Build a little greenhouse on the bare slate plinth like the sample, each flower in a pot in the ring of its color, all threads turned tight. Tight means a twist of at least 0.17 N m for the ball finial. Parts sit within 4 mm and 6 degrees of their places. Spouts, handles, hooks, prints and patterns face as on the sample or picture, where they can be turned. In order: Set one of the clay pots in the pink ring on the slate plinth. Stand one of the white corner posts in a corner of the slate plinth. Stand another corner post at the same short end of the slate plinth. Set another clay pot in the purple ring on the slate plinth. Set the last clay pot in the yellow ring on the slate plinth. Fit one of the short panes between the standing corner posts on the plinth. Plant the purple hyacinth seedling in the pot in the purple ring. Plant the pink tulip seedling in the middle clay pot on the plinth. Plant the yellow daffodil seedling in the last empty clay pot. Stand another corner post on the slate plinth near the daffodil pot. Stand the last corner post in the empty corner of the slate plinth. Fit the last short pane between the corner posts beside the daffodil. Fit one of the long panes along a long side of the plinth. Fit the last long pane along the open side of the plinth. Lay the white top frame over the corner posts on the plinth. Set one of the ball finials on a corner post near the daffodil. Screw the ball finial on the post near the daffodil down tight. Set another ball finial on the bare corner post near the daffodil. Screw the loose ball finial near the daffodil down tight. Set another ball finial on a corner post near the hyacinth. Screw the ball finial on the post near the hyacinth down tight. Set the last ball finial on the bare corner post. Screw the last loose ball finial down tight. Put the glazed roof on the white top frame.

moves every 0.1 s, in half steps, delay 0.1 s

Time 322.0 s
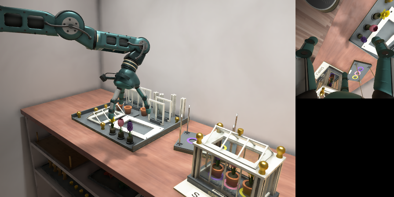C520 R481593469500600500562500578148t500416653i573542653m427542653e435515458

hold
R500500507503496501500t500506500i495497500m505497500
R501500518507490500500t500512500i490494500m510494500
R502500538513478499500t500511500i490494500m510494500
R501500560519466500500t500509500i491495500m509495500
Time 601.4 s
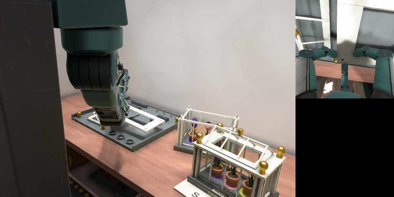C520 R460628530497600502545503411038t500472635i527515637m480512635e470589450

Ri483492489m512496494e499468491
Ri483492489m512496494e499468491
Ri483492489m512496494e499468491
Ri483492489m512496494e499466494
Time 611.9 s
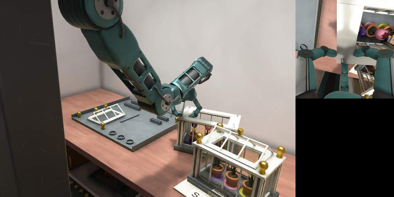C520 R539609483500600496564497424042t500469636i528516637m478513636e507566425

Rt500497501i503502505m497502500
hold
Ri501501502m497501500
Ri499499498m496503501
Rt500500501i497498497
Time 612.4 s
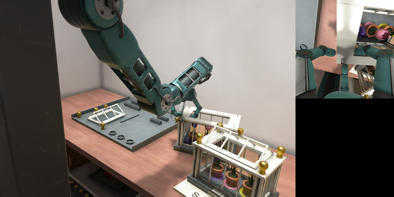C520 R539609483500600496564497424049t500466637i531518641m475514636e507566425

Ri498499497m497502501
hold
R500496500
R498486501501498502500
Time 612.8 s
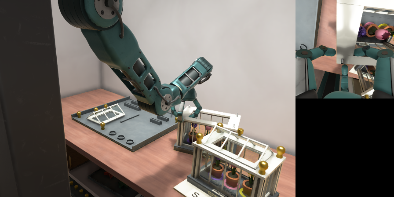C520 R539609483500600496564497424050t500466638i529517638m472516637e507566425

R495474503504498502500
R485464507508496502500
R474464511515494502500
R460476519523490507500
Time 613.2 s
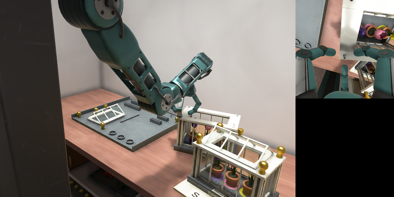C520 R537604485498600501566502425050t500466638i529517638m471516637e507566425

R452494525529486508500
R450510526529486508500
R455520525529486508500
R461528521523488507500
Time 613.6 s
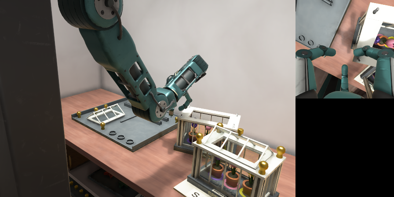C520 R527603490492598520572519433050t500466638i529517638m471516637e503570422

R470532516518492506500
R478528511512494504500
R488520507508496502500
R495510503
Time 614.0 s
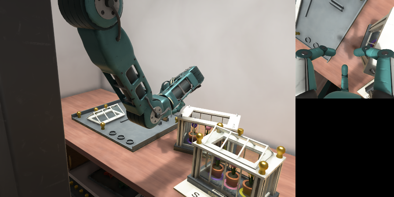C520 R521608494487594531575529441050t500466638i529517638m471517637e499573418

hold
hold
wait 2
R500498500e500506500
Re501512502
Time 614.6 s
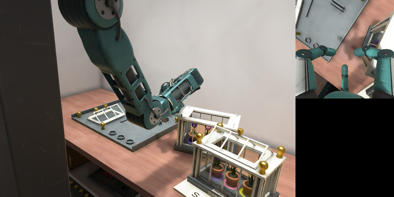C520 R521609494487594531575530441050t500466638i529517638m471517637e498574417

Re504518502
R500498500501500502500e504520502
Re505522504
Re506524506
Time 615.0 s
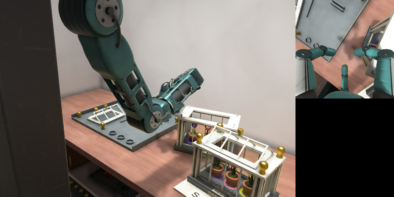C520 R521609494487594532575531441050t500466638i529517638m471517637e499577418

Re507528508
Re507530508
Re508532509
Re509532511
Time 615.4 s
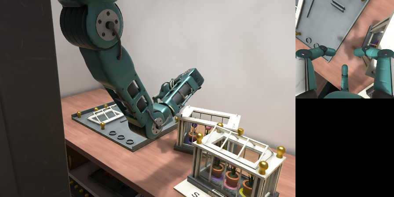C520 R521609494487594532575531441050t500466638i529517638m471517637e500582419

Re510532513
Re510532513
Re510532513
Re511530514
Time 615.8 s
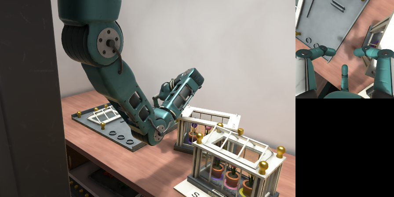C520 R521609494487594532575531441050t500466638i529517638m471517637e502589421

Re511530514
Re511530514
Re511528514
Re511526514
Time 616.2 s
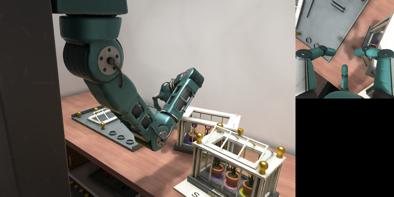C520 R521609494487594532575531441050t500466638i529517638m471517637e505596424

Re512526516
Re514526515
Re514526515
R500502500e511522514
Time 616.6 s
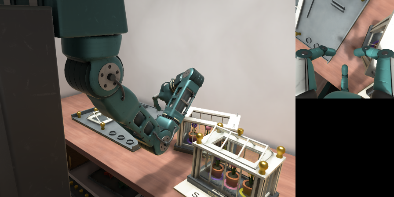C520 R521609494487594532575531441050t500466638i529517638m471517637e507601427

Re509516511
Re507512508
Re504510507
hold
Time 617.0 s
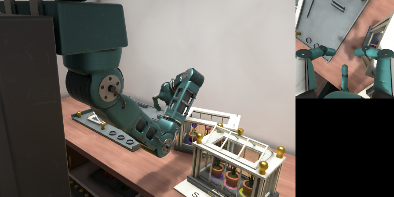C520 R521609494486594532575531441050t500466638i529517638m471516637e509605429

Re502506503
hold
hold
hold
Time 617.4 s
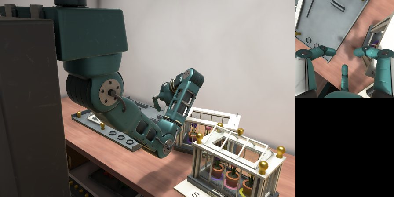C520 R521609494486594532575531441050t500466638i529517638m471517637e510606430

hold
R500500500502500499500
R500494500505500497500
R500476500505500497500
R499460498503500498500
